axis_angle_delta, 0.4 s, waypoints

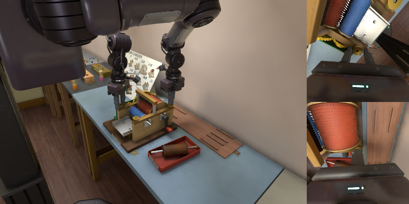R 514 -70 1011, 0 0 -100, 100 0 0, 0. L 316 63 998, 0 0 -100, -88 -47 0, 36. Base. Camera -40 -610 1444, 55 67 -49, 78 -62 4

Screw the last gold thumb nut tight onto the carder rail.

right position: 0.0 0.0 -1.0; rotation: 0.00 0.00 -1.00 52.0; gripper: 0.0
left position: 0.2 0.0 0.0; rotation: 0.00 0.00 1.00 48.1
base: 0.0 0.0 0.0
